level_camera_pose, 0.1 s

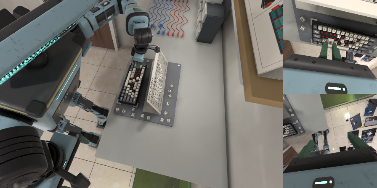R -188 435 17, 0 100 0, -24 0 -97, 110. L -26 656 546, -12 99 3, -24 0 -97, 15. Base. Camera 770, -1 88 47, 100 1 0
R453609254500600500476500403110 L494664386488599503476500403015 B500500500

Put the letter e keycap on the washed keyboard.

L492671387487599503477500403009
